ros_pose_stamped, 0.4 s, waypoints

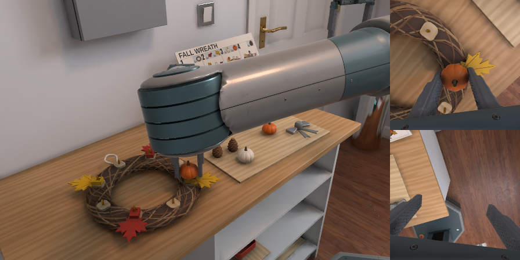R 512 -288 281, -1 0 -100, -34 -94 0, 128. L 430 491 69, 0 0 -100, -59 -81 0, 50. Base. Camera -156 850 576, 73 -48 -49, -57 -82 -5
right_pose: {position: {x: 0.5122, y: -0.2879, z: 0.2806}, orientation: {x: 0.985, y: -0.172, z: -0.003, w: 0.002}}
right_gripper: {position: 0.1280}
left_pose: {position: {x: 0.4297, y: 0.4911, z: 0.0687}, orientation: {x: -0.951, y: 0.309, z: 0.001, w: 0.002}}
left_gripper: {position: 0.0496}
base: {forward: 0.0000, left: 0.0000, turn_left: 0.000}

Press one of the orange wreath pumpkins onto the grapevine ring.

right_pose: {position: {x: 0.5117, y: -0.2889, z: 0.2806}, orientation: {x: 0.985, y: -0.173, z: -0.003, w: 0.001}}
left_pose: {position: {x: 0.4291, y: 0.4902, z: 0.0556}, orientation: {x: -0.951, y: 0.309, z: 0.000, w: 0.000}}
left_gripper: {position: 0.0339}
base: {forward: 0.0000, left: -0.0001, turn_left: 0.000}
